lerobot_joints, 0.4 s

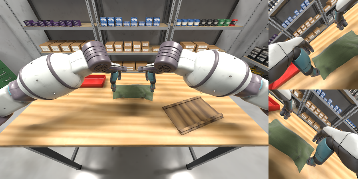R joints 108 45 -68 124 45 -91 64, 715 -98 71, 6 -5 -100, 99 10 6, 83, tips 22 6 153, 30 109 154, 6 110 154. L joints 102 45 -61 124 44 -93 59, 718 112 72, 7 6 -100, -99 11 -6, 83, tips 21 -6 153, 30 -110 154, 6 -110 155. Torso joints 274. Base. Head 0 42. Camera 263 0 429, 74 0 -67, 0 -100 0
{"right_j1.pos": 108.1, "right_j2.pos": 44.8, "right_j3.pos": -67.9, "right_j4.pos": 123.9, "right_j5.pos": 45.5, "right_j6.pos": -91.2, "right_j7.pos": 63.6, "right_grip.pos": 70, "right_thumb_x.pos": 21.5, "right_thumb_y.pos": 6.3, "right_thumb_z.pos": 153.5, "right_index_x.pos": 30.2, "right_index_y.pos": 109.2, "right_index_z.pos": 154.3, "right_middle_x.pos": 5.6, "right_middle_y.pos": 109.8, "right_middle_z.pos": 154.4, "left_j1.pos": 102.5, "left_j2.pos": 44.8, "left_j3.pos": -61.0, "left_j4.pos": 124.1, "left_j5.pos": 43.7, "left_j6.pos": -93.0, "left_j7.pos": 58.9, "left_grip.pos": 70, "left_thumb_x.pos": 21.2, "left_thumb_y.pos": -6.2, "left_thumb_z.pos": 153.1, "left_index_x.pos": 30.0, "left_index_y.pos": -109.7, "left_index_z.pos": 154.4, "left_middle_x.pos": 5.9, "left_middle_y.pos": -109.8, "left_middle_z.pos": 154.6, "t1.pos": 274.1, "forward.pos": 0.0, "left.pos": 0.0, "turn_left.pos": 0.0, "pan.pos": 0.1, "tilt.pos": 42.2}

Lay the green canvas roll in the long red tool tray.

{"right_j1.pos": 106.9, "right_j2.pos": 43.7, "right_j3.pos": -66.6, "right_j4.pos": 121.9, "right_j5.pos": 47.4, "right_j6.pos": -92.9, "right_j7.pos": 68.2, "right_grip.pos": 70, "right_thumb_x.pos": 21.6, "right_thumb_y.pos": 6.0, "right_thumb_z.pos": 153.6, "right_index_x.pos": 30.1, "right_index_y.pos": 109.2, "right_index_z.pos": 154.3, "right_middle_x.pos": 5.6, "right_middle_y.pos": 109.9, "right_middle_z.pos": 154.4, "left_j1.pos": 101.5, "left_j2.pos": 43.3, "left_j3.pos": -59.8, "left_j4.pos": 122.0, "left_j5.pos": 45.4, "left_j6.pos": -95.3, "left_j7.pos": 63.7, "left_grip.pos": 70, "left_thumb_x.pos": 21.2, "left_thumb_y.pos": -5.7, "left_thumb_z.pos": 153.5, "left_index_x.pos": 30.0, "left_index_y.pos": -109.7, "left_index_z.pos": 154.7, "left_middle_x.pos": 6.0, "left_middle_y.pos": -109.9, "left_middle_z.pos": 154.6, "t1.pos": 274.2, "forward.pos": -0.2, "left.pos": 0.0, "turn_left.pos": 0.0, "pan.pos": 0.1, "tilt.pos": 42.2}
